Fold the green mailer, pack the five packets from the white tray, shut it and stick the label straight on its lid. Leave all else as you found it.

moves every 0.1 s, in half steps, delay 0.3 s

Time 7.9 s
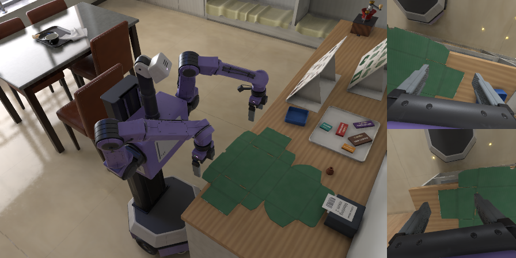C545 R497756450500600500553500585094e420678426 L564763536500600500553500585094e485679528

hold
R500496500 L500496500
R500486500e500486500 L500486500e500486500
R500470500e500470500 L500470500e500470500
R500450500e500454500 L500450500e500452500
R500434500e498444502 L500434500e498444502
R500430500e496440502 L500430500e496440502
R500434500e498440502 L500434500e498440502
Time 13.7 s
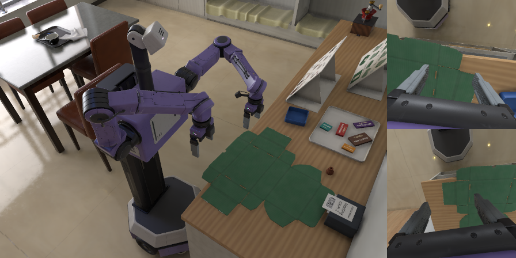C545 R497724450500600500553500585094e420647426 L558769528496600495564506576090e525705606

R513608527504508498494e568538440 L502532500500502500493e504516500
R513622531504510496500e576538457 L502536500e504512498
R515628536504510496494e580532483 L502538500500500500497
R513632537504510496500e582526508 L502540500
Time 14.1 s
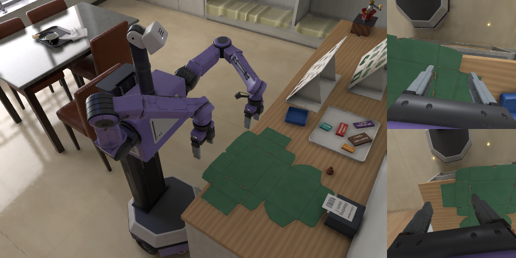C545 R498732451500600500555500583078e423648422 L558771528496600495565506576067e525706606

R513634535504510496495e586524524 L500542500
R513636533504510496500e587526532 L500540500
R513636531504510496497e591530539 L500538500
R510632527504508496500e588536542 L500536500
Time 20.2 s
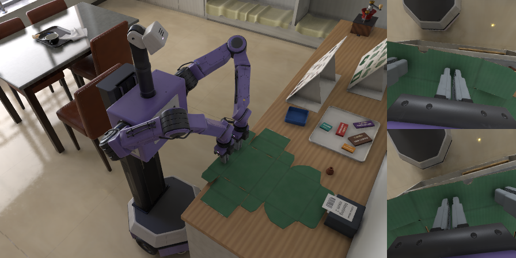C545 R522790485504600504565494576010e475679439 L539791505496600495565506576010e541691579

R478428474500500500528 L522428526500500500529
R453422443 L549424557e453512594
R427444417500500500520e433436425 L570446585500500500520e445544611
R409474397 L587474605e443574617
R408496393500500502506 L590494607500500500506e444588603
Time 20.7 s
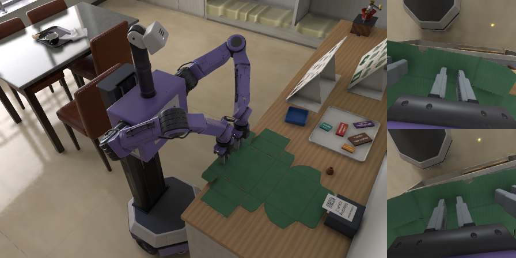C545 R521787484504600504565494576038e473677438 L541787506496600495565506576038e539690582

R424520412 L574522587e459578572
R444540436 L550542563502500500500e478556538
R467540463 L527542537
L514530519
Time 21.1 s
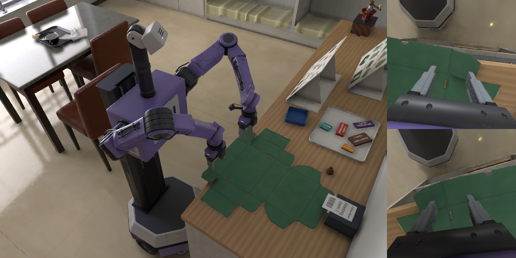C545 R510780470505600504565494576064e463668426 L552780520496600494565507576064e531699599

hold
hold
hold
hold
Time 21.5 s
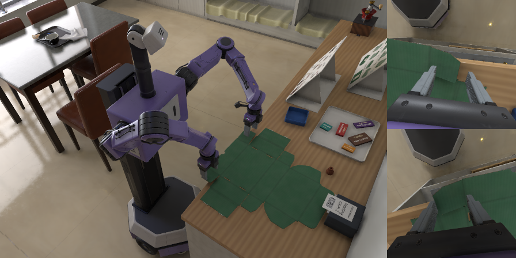C545 R503785463504600505565494576064e460667422 L558785528496600495565507576064e528706604

R497522490500498500500 L491520489500498500500
R496540482500496500500 L484540480
R494548481 L482546480
R497540488 L487538485500498500500
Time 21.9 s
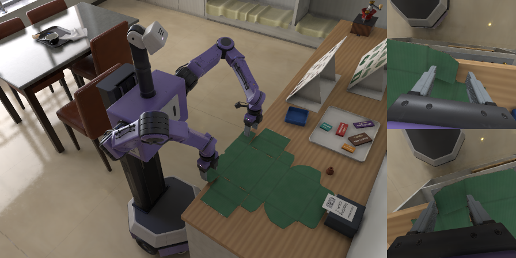C545 R503786462504600504565494576064e460667422 L558786528496600495565506576064e528706604

R500524498 L493522491
R504510504 L493510493
R507504509 L493506491
R509500511 L489504489
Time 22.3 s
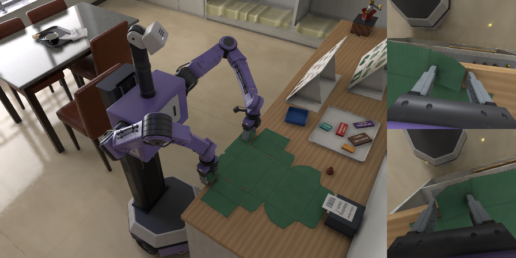C545 R502791460504600504563494577064e463670423 L556792526496600496564506577064e531703600

R509492509 L489494489
R507482507 L491484489
R507466507 L491468491
R507458509 L491458491
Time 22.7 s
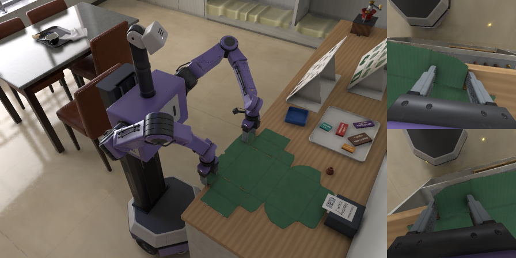C545 R503792461504600504563495577064e464670424 L556792525497600496564505577065e532701598

R498466500 L498468502e489510515
R491486489 L509488511
R487518485e499506488 L513518515
R491538489e516518498 L511540513
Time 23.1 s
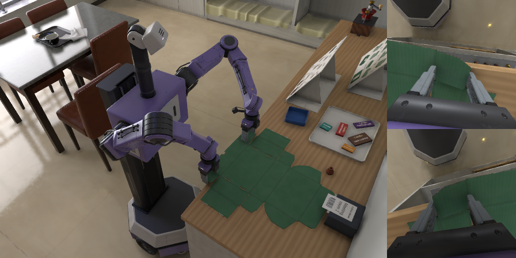C545 R504789461503600504563495577066e462669424 L555789524497600496564505577066e531700598

R496538498e522520504 L502538504
R503524506e517514510 L496524496
R507510509e511508509 L493510491
R507502509e505504507 L491502489
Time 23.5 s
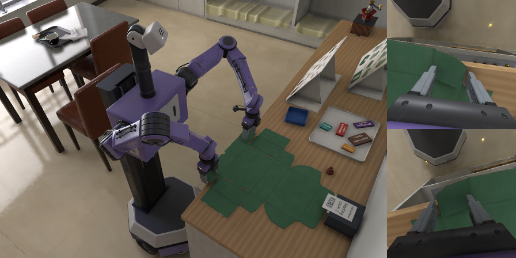C545 R502789460504600504563494577064e461669422 L556789525496600495563506577064e530703600

R507492509 L491492491
R507482509 L493482491
R509468509 L493468489
R511458513 L489458487
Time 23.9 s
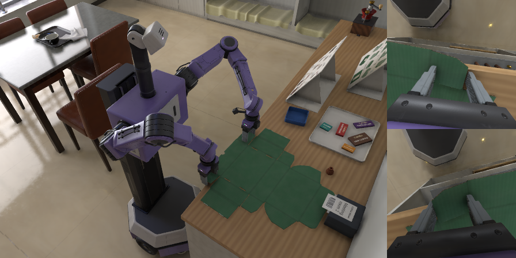C545 R503792461504600504563494577065e464671423 L555792524496600495563506577064e532702599

R514452517 L486452483
R518448522 L480448476
R523448528 L477448472
R527450535 L471450465
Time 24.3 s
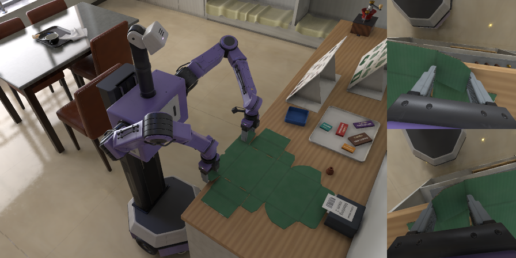C545 R504788462504600504563494577065e463669423 L554789523496600495563506577065e531701599

R532456541e505498511 L466456459
R538462548 L460462454e511458465
R541472550 L459472450e516460457
R543482552502500500489 L457482448500500500489e519464452
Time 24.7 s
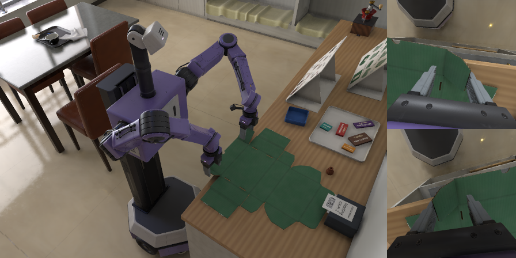C545 R507781466504600504563494577065e461667424 L551781519496600495563506577065e531697597

R541496552 L457498448
R540510548500500500473 L460512452500500500481
R532526539 L468526461
R525538530500500498482 L475536470498500502482
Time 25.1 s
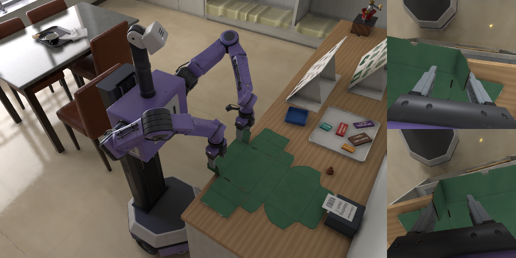C545 R513776473504600504563494577061e463668427 L545776512496600496563506577053e533690591

R518548522 L482546478
R513554515500500498495 L485552485498500502494
R507554511 L491554489
R505552507500500500500 L495552493e519518474
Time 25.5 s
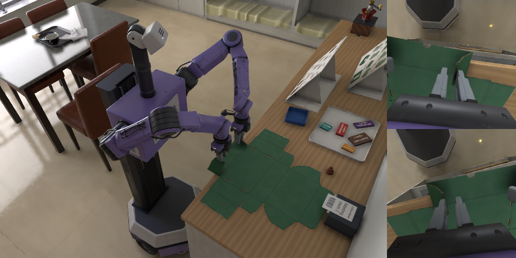C545 R518778480503600504563495577015e468672433 L540779506497600496563505577016e537686583

R504542504 L498546496e516518479
R506532505 L498534498e511516485
R502520502 L498522498
hold
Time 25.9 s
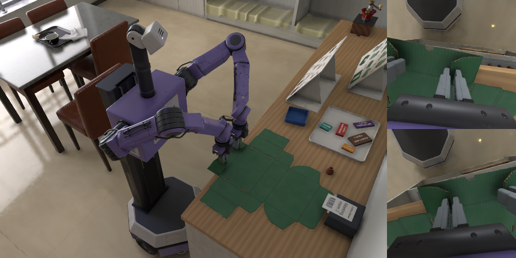C545 R520786482504600504563494577010e472676436 L538786503496600495563506577012e540687577

hold
R500504500
hold
hold
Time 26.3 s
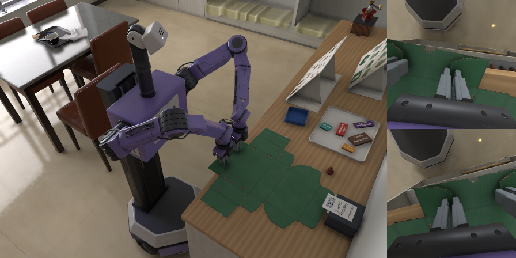C545 R521790482504600504563494577011e474678437 L538790503496600495563506577010e541689576

R495482493 L503484506
R489458487e478474474 L509460513
R477434472 L523436528
R466420457500500500523 L536420540500500500524
R473408441 L551408537e461498569
R492402431500500502540 L566402520502500498538e469490547
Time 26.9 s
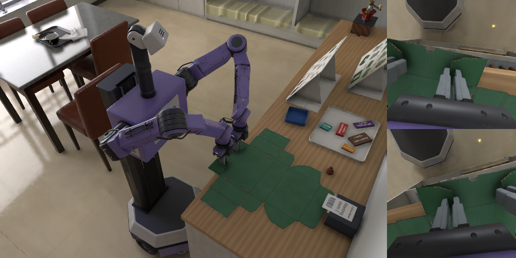C545 R520787482504600505563494577012e473677437 L538787503496600495563507577011e541689577

R524416414500500502523 L589416492e492484501
R548444396500500502508 L611444472502502500506
R564478379e492528435 L629478458
R572504370e504542438 L637502453
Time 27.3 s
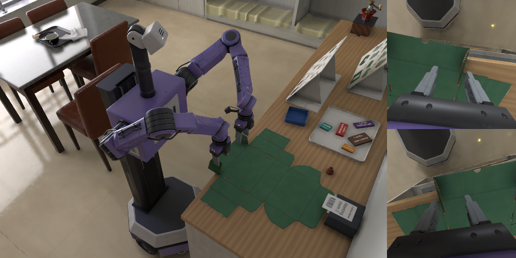C545 R517774473504600505563493577058e465669428 L546774508496600494563507577057e535688587

R574520370e511554443 L641518451
R574528370e515558449 L639526453
R572530372e516562455 L639530453
R570534372e520566462 L637534453
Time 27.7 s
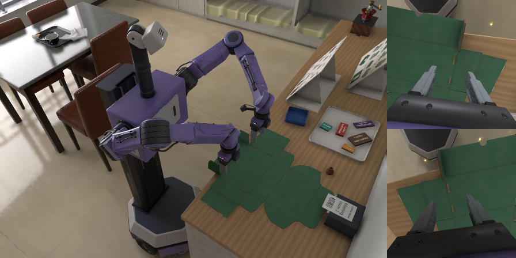C545 R526769456504600505563494577064e461671418 L564770503495600496564506577064e538686580

R568544380e523572468 L631544456
R560556391 L618556461
R544568422 L587568472
R527572450 L554572483
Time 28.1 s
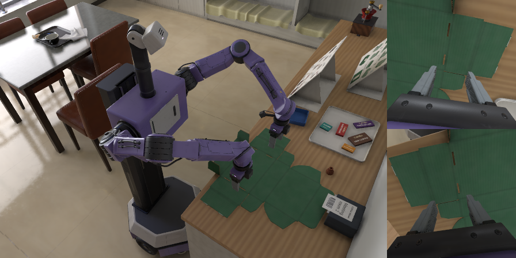C545 R537774437503600505563494577064e464680411 L585774496495600496564507577064e544689566

R512556477 L525558492
R505534492
hold
hold
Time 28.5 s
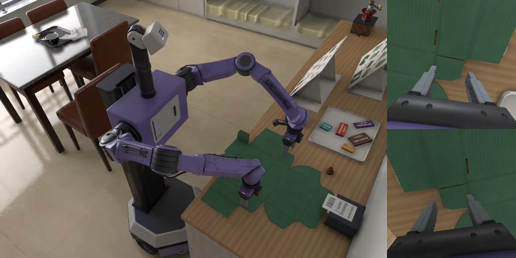C545 R544784425503600505564494577064e468691408 L598784491495600496564507577064e548698553

hold
hold
R500518502 L500516500500498498500
R500534504 L498532498
R500540504 L498540498500498498500
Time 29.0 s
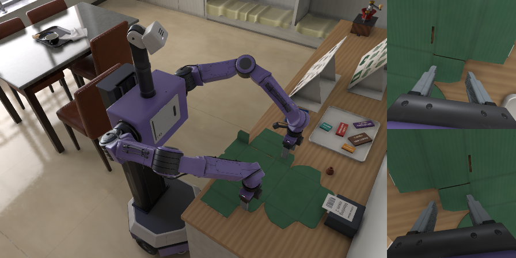C545 R544787424504600505563494577064e469693408 L599787491496600495564506577064e549700551

R502534504 L498534498
R506520505 L498522496
R505512507 L495510493
R507504509 L491504491
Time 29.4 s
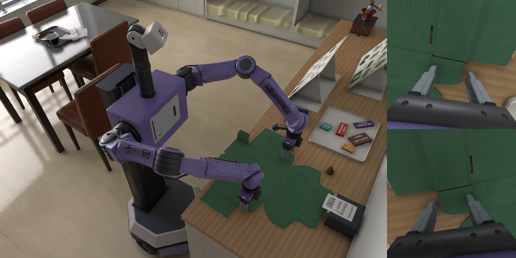C545 R544790425503600505563494577064e470695408 L599790491496600495563506577064e549702550

R509502511 L491502489
R509494513 L491494489e500500504
R509484511 L493484491
R509468509 L493468491
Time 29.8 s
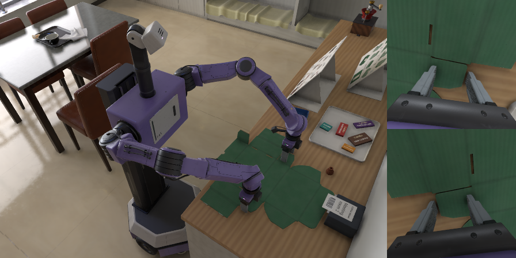C545 R545792425503600504563495577065e471697409 L598792490497600496563505577064e549702549

R507456511 L491458491
R498464502e489482491 L498464498
R491484493e484490482 L505486507
R489516487 L511516511
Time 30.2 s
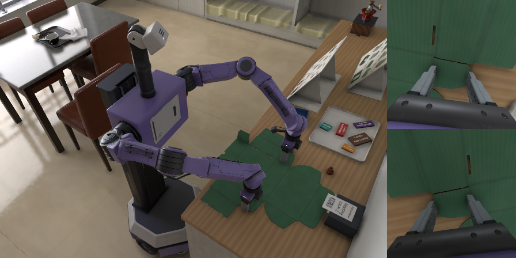C545 R546791426503600504563495577066e471696410 L598791489497600496563505577065e549702550

R491540489500500498500 L509538511
R498540498 L502538502
R504524504 L494526495
R507510509 L493510491
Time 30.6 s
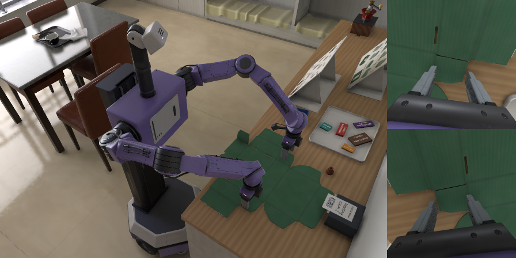C545 R545787426504600505564494577064e470694409 L598788490497600496563505577064e549700551

R507500509 L493500491
R507492509 L493492491
R507482509 L493482491
R509468513 L491468489
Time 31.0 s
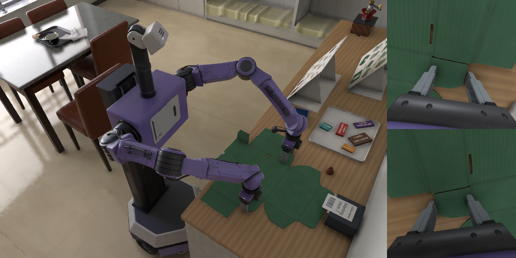C545 R545792426504600504563494577064e471696409 L598792490497600495563506577064e549703550

R512456517 L485458485
R518448524 L480450478e495478506
R523446530 L475448470
R530448539504500498507 L469448463498500502507
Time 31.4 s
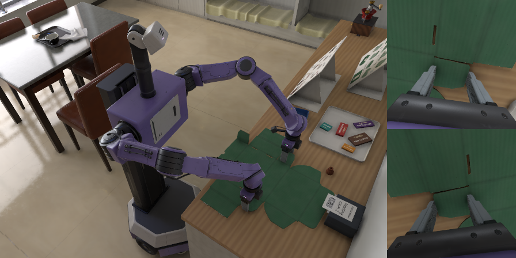C545 R546791426504600503563495577066e471696410 L598791489497600496563505577066e549701549

R536454546 L464454454
R541460552e515504528 L459462448
R545468556 L455470444
R549482561 L453484441
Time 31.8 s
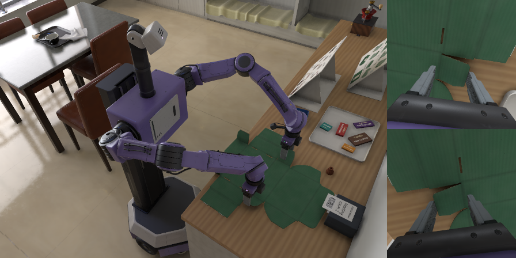C545 R548782428503600502564497577067e472692413 L596782487499600497563503578067e548697549

R549496561504500496490 L451496441493500505490
R547512559 L453512443
R543528554504500498478 L459528448495500506473
R536542546 L468542459
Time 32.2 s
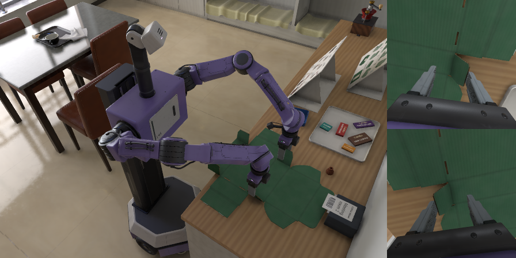C545 R553775435503600503564496577065e475693418 L590775480499600498563502578065e547692547

R527550535504500498483 L477548470498500502483e506524480
R518560522 L484558480e508528483
R515560513500500498495 L489558485498500500495
R509556511 L489556487
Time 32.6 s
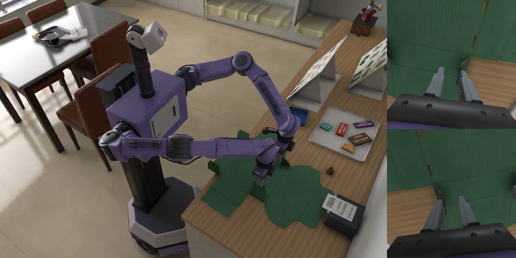C545 R560775444504600504564495577033e479698426 L583776472497600496563505578033e546691542

R505550507 L493550491
R505542507 L494542495
R504534504 L498534496
R502522502 L500522500
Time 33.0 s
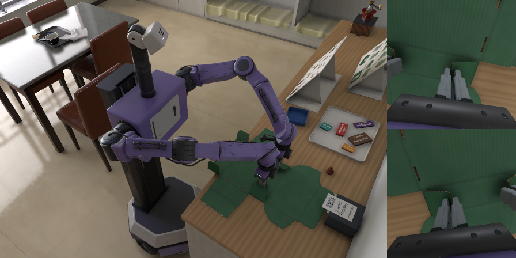C545 R562785446504600505563494577009e482704429 L581784469497600495563506578009e547696539

R500512500
hold
hold
R500508500 L502508502
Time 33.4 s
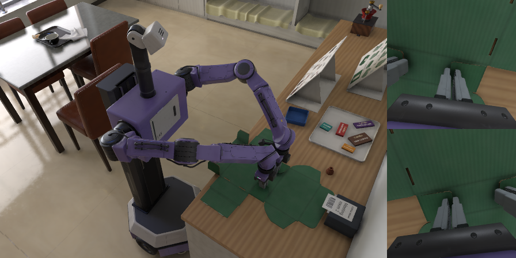C545 R563790447504600505563494577010e483708431 L580790468497600495563506578010e547698538

L500508502
R495508508500496502500 L495508510502498500500
R491508513500492502500 L488508519502494500500
R486508521500488502500 L481508528502490500500
R486508525500488500500 L479508534502488500500
R488508521 L483508529
R493504511 L490504519
